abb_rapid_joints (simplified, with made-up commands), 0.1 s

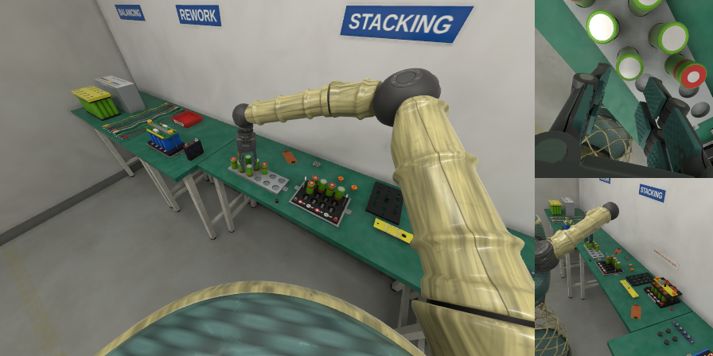R joints 109 2 64 82 -66 -69 57, 752 207 112, 0 0 -100, 23 -97 0, 39. Torso joints 593. Camera 131 14 644, 70 12 -70, 17 -99 0
MoveAbsJ [109.3,2.4,63.9,81.7,-65.8,-69.4,57.1], v10, fine, tool0;
g_MoveTo 39.2;
Set_torso [592.6];

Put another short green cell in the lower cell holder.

MoveAbsJ [109.2,2.4,63.8,81.8,-65.9,-69.2,56.9], v10, fine, tool0;
